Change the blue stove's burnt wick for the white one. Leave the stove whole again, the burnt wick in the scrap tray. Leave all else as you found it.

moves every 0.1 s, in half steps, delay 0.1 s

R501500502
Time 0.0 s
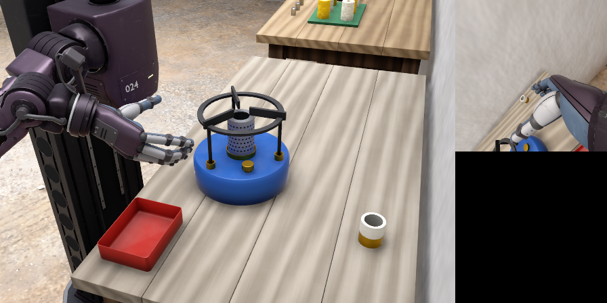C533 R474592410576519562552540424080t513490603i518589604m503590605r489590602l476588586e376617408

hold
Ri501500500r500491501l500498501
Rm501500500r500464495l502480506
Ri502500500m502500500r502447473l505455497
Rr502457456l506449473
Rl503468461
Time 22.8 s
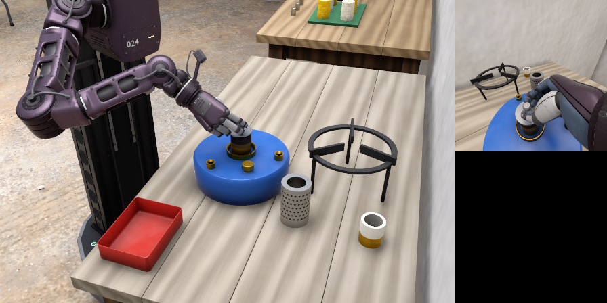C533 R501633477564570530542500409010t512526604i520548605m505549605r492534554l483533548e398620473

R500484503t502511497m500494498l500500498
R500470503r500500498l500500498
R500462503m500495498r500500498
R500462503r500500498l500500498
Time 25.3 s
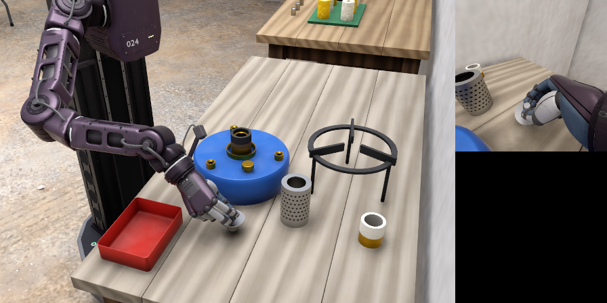C533 R495657431564575514522499402010t512526604i520548605m505549605r491535547l482535542e399623474

R500502503
hold
hold
R500496503t500505499i499497499m500497499
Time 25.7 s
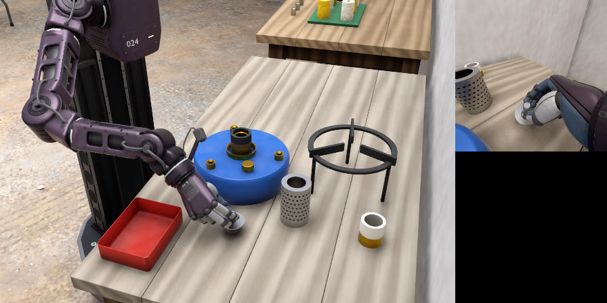C533 R495657431565575514522499402010t512526604i520549605m505549605r491535547l482535542e399623474

R500492503t500499500i500499500m500499500
R500478503t500498500i500502500m500502500e496484493
R501460504t500496500i500505500m500504500
R502440514500498500500t500491500i501514500m500513500r500500501l500500501
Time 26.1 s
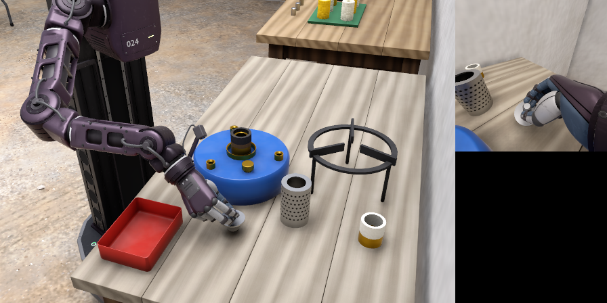C533 R495654431564575514521499402015t512523604i520550605m505551605r491535547l482535542e399621473

R502426530500496497500t501479500i500523500m500523500r500499505l501498504
R504426555502492496500t501472500i500531500m500528501r500499504l500499503
R505432578503488492500i499522500m500524499l501499505
R506438591503488492500m500514499r500498503
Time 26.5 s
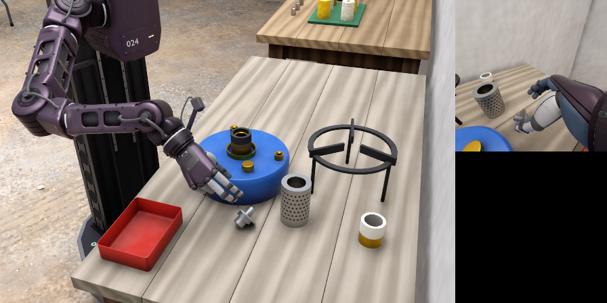C533 R496640441566573517526499403072t513496605i520582606m505580606r491534551l482534546e396617472

R507442595503486492500i500504499l501499503
R508454600503486492500r500499502l500499502
R508470602505484490500r500500501l500500501e492500499
R508494602505484490500r500501501l500500501
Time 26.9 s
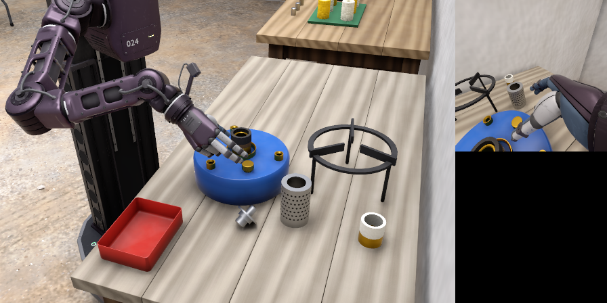C533 R498630463569568526536500407080t513493604i520586605m505586605r492533554l482533550e393617472

R506512591503486492500
R506522573503490495500r500501501
R504522550502492496500
R503512524r500500501
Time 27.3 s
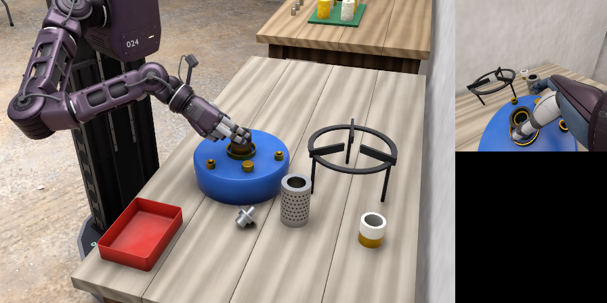C533 R499633475569565531542500409080t513493604i520586605m505586605r492534555l482533550e393622474

R501504510501498499500
hold
R501500501
hold
R503508503t500513500i500487500m500488500
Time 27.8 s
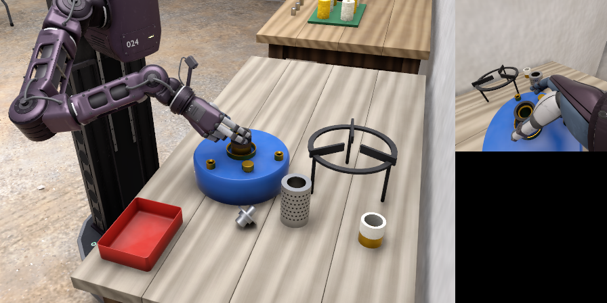C533 R499634476569564533542500409080t513493604i520586605m505585605r492533555l482533550e393622474

R508524506
R511532506t500511500i500489500m500488500
R511530506t500510500i500488500m500488500
R507520505t500513500i500488500m500488500
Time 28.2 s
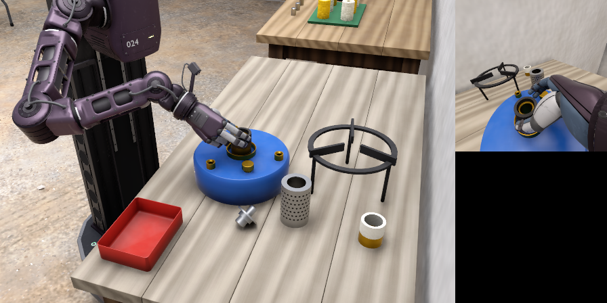C533 R501639477569564533542500409051t513507605i520570605m505571605r492533555l482533550e394625475

Ri500488500m500488500
Rt500500499i500499500m500494500
Rt500513498i499494499m500495498r500501499l500500499
R501502504t501528493i498487497m499489496r500500498l501500498
Rt503538488i498482495m499484494r500500497
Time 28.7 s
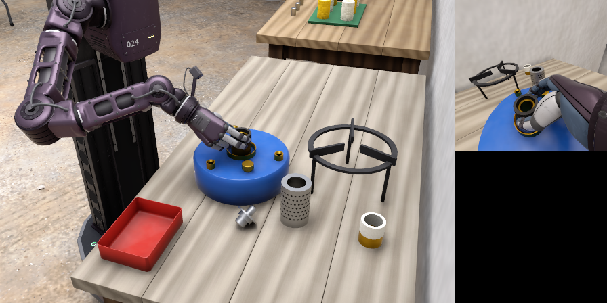C533 R501640477569564532542500409039t513513604i520565605m505565605r492534554l482533549e394626476

Rt503536488l501500498
Rt504537488i498479495m499481494r500500498l501500498
Rr500500498
Rt504536487r500500498l500500498
R500498503
R500490503t504537487r500500498l500500498
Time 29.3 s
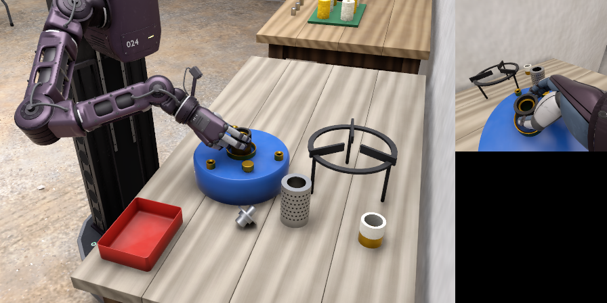C533 R501640477569564533543500410038t513513604i521564605m505565605r492533551l483533546e394626476

R500480503
R500470503
R500458503r500501498l500501499
R500450503
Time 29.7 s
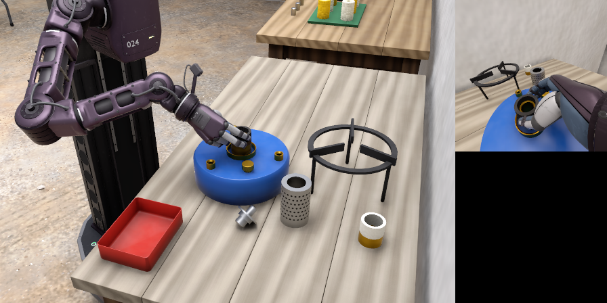C533 R501636477569564533542500409038t510513604i520564606m504565605r492534549l482533544e395624475

R499444501e505470488
R499448501e505472488
R499462501e503480492
Rt508537487r499501499l500501499e502490496
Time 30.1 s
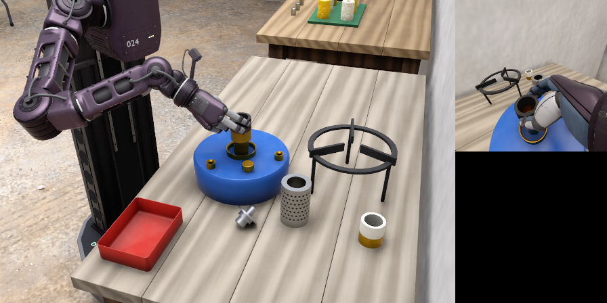C533 R501628477569564532542500409038t511513605i520564605m504564605r492534548l482534544e396620473

hold
hold
hold
R489492491500504500500t501535488i497481495m501485495r500501500
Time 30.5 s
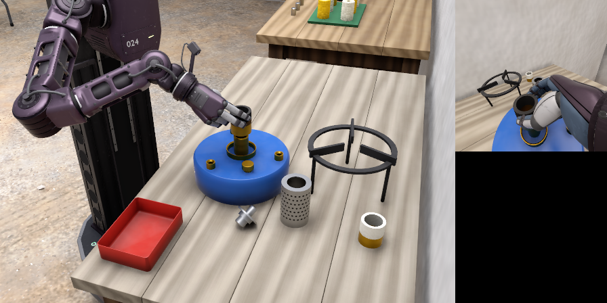C533 R501627477569564533542500409038t515512605i520564605m504563605r491535547l482535543e396619472

R476486479500510500500t500531491i498483496m501487496
R454488458499518501500t500528492i498485496m501488496
R437502441499524501500t500526494i499486497m500489497
R424504426499528501500t501524494i498487497m500490497
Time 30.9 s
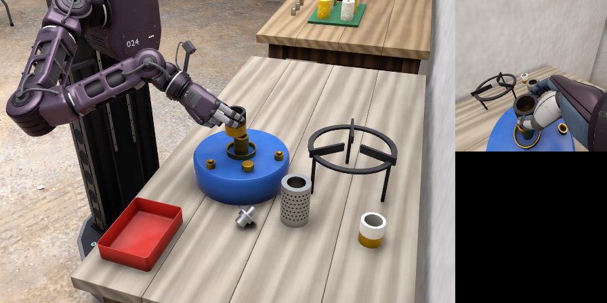C533 R493625468572565524532500405039t513512605i520564605m506564605r491536547l482535543e389617472

R418504423499530501500t501523495i499488498e423472507
R420504422499530501500t501522495i499489498m500491497
R421508423499530501500t501522496
R421516423499530501500t501521496
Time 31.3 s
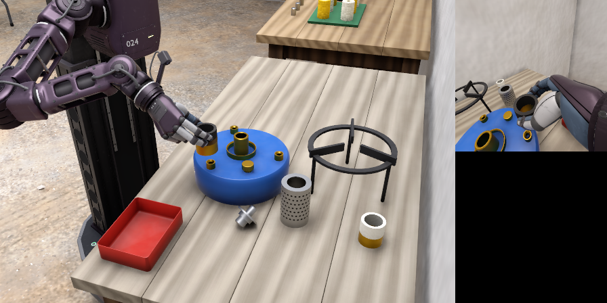C533 R478626454575565511515499401039t513512604i520564605m506564605r491536547l482535543e374612474

R422526425499530501500
R425536428499530501500i498490498m499492498
R429546429499528501500
R436554437499526501500
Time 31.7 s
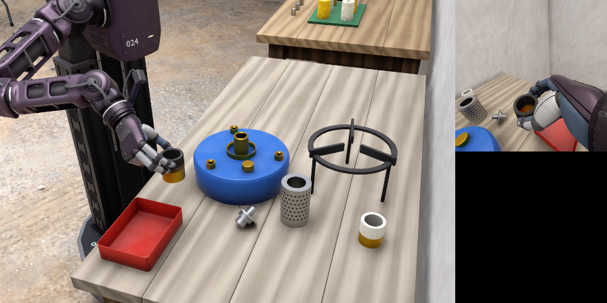C533 R461634436575566493492499400040t513512604i519564605m505564605r491536547l482535543e364609477

R442558444500522503500e481494509
R456548456500518503500
R469534471499512501500
R485518486
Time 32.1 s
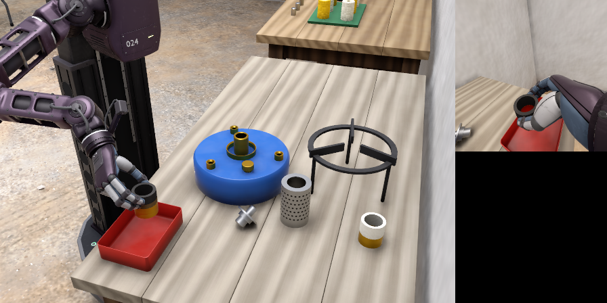C533 R451644426573566484480498402040t513512604i519564605m505564605r491536547l482535543e361609479

hold
hold
Rt501520496i500490498
hold
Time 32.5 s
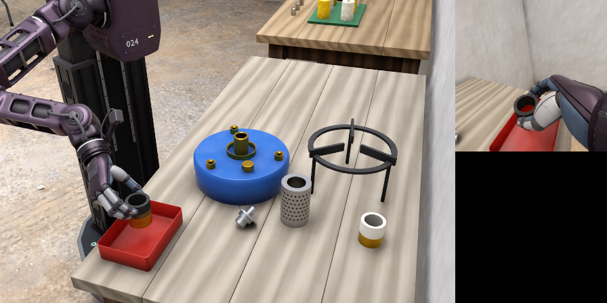C533 R451644425573566483479498402040t513512604i519564605m505564605r491536547l482535543e361609479

hold
R501514501501502499500
R501530501503502500500
R501546501503500500500
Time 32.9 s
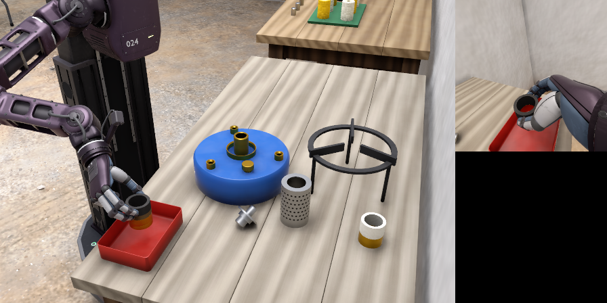C533 R451648425573567483478499402040t513512604i520564605m505564605r491536547l482535543e361610479

R501552501
R501546501
R501532501
R500514503
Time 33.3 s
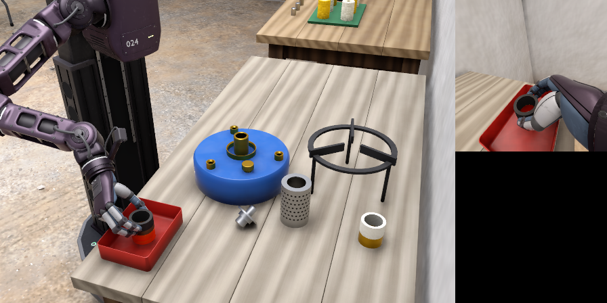C533 R451656425573566484479500402040t513512604i520564605m505564605r491536547l482535543e363615480

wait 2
R501502501
hold
Rt500510499i499495499m500496499
R501500501t500501500i500499500m500499500
R501490501t500498500i500502500m500502500
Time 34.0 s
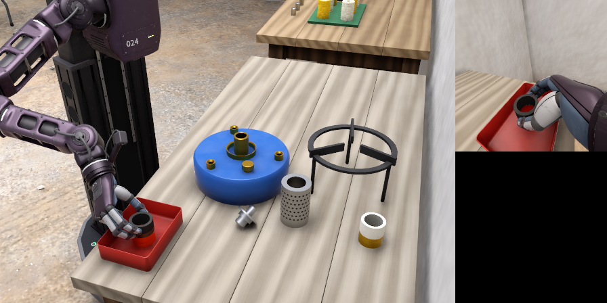C533 R451657425573567484479499402041t512511605i520564605m505565605r491536547l482535543e363615480

R501472501t500496500i500504500m500504500
R513460499500498497500t500491500i500511500m500511500r500500501l500500501
R530458495500494497500t500481499i500521500m500520500r500497503l501498502
R555464486500488497500t500485499i500517500r500498505l500498504
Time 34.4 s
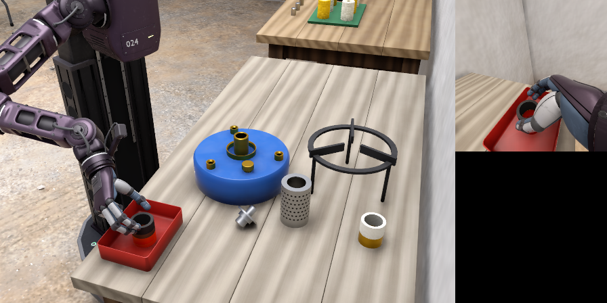C533 R453650425574566485480500402064t512500605i520577606m505576606r491535548l482534544e364613479

R578472479499484499500t500492499r500499503l500499503
R595476474500480497500r500500502l500500502e575514473
R602478473500478497500r500500502l500501503
R601476472499478496500
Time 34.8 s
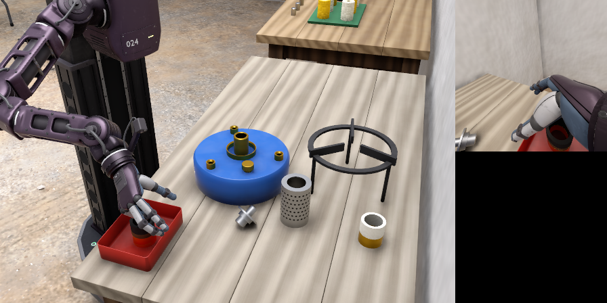C533 R471645420576565495493500400080t512492604i520586605m505586605r492534552l482533547e378616474

R602476473499478496500r500500502l501500501
R599478473499480496500r500500502l501500501
R595480474500480497500
R578482479500484497500r500500502l500500501
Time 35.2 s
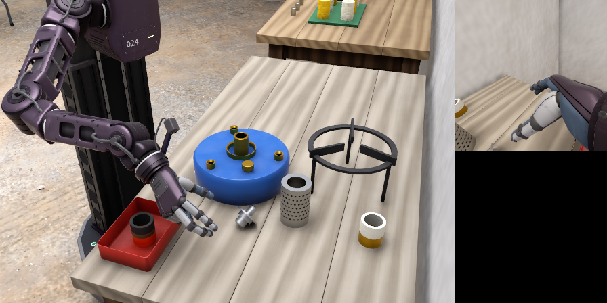C533 R491641415578563507508501400080t512492604i520586605m505586605r492534554l482533549e397615471

R556484485499488499500r500500501l500499501
R533490492499494499500
R514494498
hold
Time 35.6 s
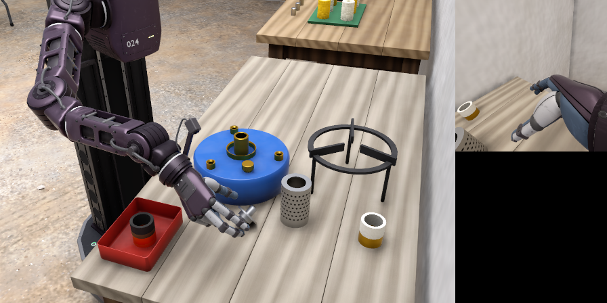C533 R499639412578562511514500401080t512492604i520586605m505586605r492533555l482533550e407613471

hold
B500499501
B502494508
B506485521
B510475535
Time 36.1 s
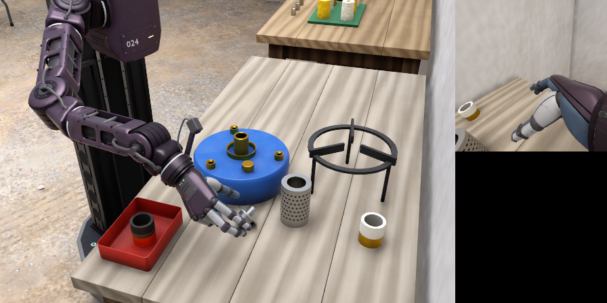C533 R501639413578562512515500401080t512492604i520586605m505586605r492533555l482533550e409614468

B513466548
B517458559
B519453566
B520451570
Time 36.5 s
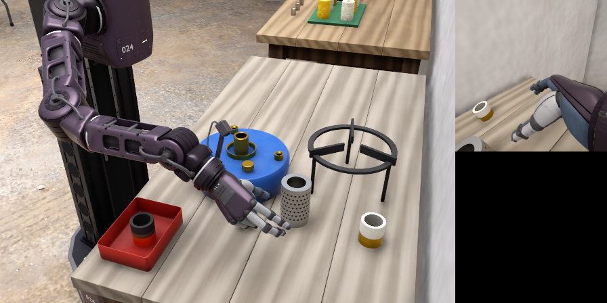C533 R521639412575562524531500405080t512492604i520586605m505586605r492533555l482533550e422614451

B521451570
B520453569
B518457563
B516462555
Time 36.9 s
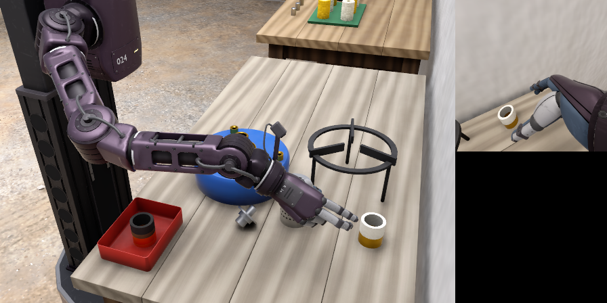C533 R551639417567562541552500415080t512492604i520586605m505586605r492533555l482533550e443614434

B512470543
B508479529
B504489515
hold
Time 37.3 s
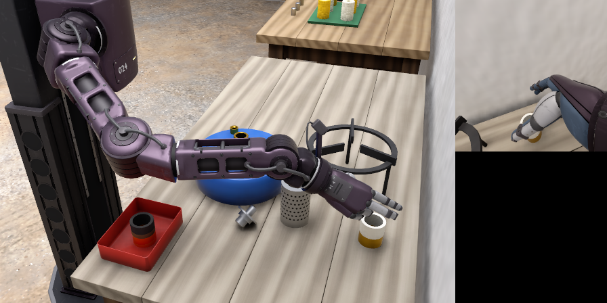C533 R563639422563562547560500420080t512492604i520586605m505586605r492533555l482533550e454613428

hold
hold
hold
hold
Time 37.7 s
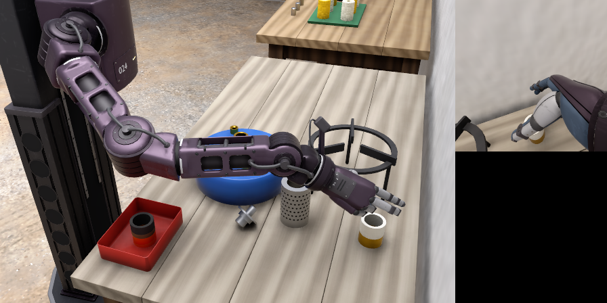C533 R562639422563562547560500420080t512492604i520586605m505586605r492533555l482533550e453614428

hold
hold
R496510501
R495524497
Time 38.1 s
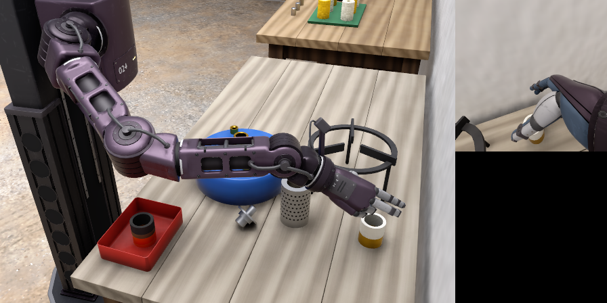C533 R562640422563562547560500420080t512492604i520586605m505586605r492533555l482533550e453614428

R495542497
R496552499
R497546503
R497536503
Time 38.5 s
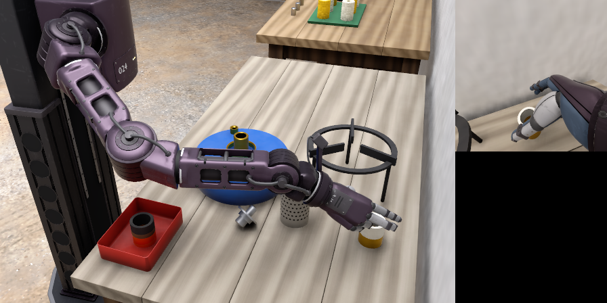C533 R562650421563562547560500420080t512492604i520586605m505586605r492533555l482533550e453618430

R498518502
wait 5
R498496502
hold
R498496502
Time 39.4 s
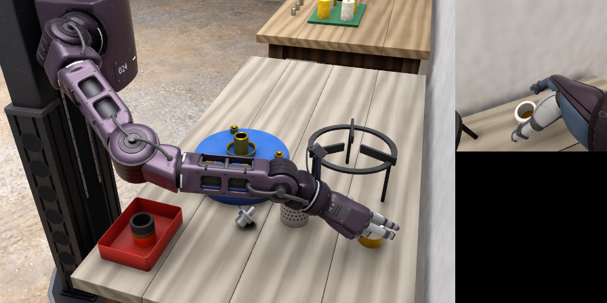C533 R562652421563562547560500420080t512492604i520586605m505586605r492533555l482533550e454619430

hold
hold
R501514504t500514501i500489500m500488500
R503530505
R504534507t500512500i500491499m500488500
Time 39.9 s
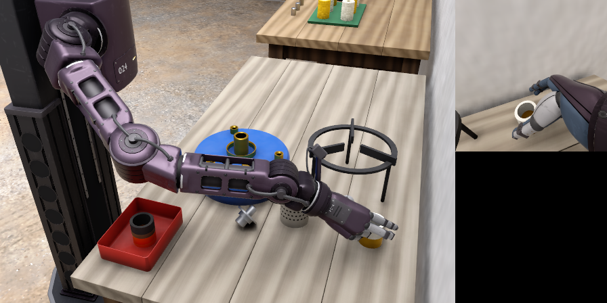C533 R562655421563562547560500420062t512502605i520577606m505577605r492533555l482533550e455620432

R504524507t500509499i500491499m500488500
R501512506t500511500i500488500m500488500
Rt500512500i500487500m500488500
Rt500508500i500488500m500494500
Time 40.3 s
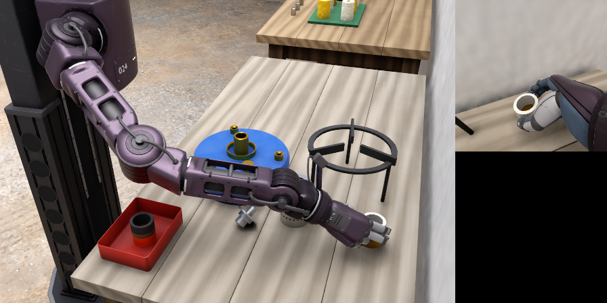C533 R563658422563562547560500420041t512511605i520565606m505565606r492533555l482533550e456621433

Rt500503499i500499500m500498499
Rt501513498i499497499m500495498r500501498l500500498
Rt502523495i498493498m500491497r500500497l501500498
Rt502524495i499490498m500490497
R498494502t502524495i499488498m500487497r500500498l501501498
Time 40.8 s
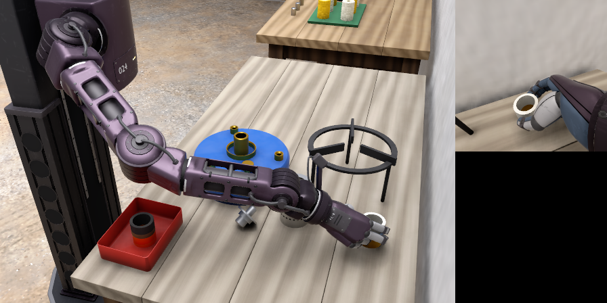C533 R563658422563562547560500420040t513513604i520565605m505565605r492534553l482533549e456621433

R500480502r500500498l501500498
R500458502r500500498l500500498
R498430502r500500498l500500498
R495408507e488462472
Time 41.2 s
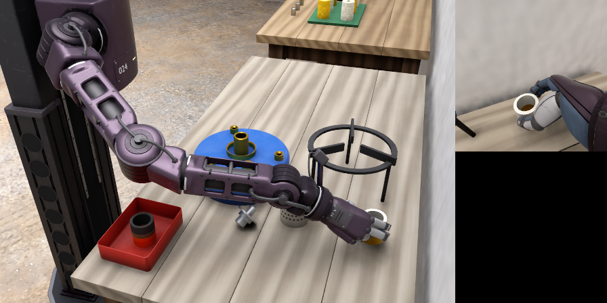C533 R563651422563562547560500420039t513512604i520565605m505565606r492534551l482533546e455619431

R490394519500498500500r500500498l500500498
R480394537500494500500
R467410563500490500500
R457428581498488500500t501524494r500501499l500501499
